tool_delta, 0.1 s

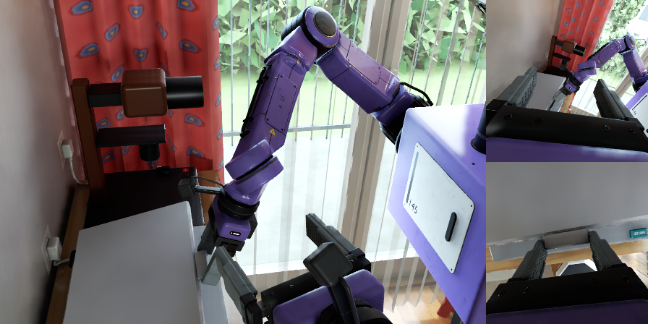R -58 622 660, -38 92 -7, -17 1 99, 70. L 32 345 389, -42 7 91, 90 -8 42, 94. Camera 770, 0 53 85, 100 -1 0

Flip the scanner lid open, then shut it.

R474499542499497500490 L499498499500500500500
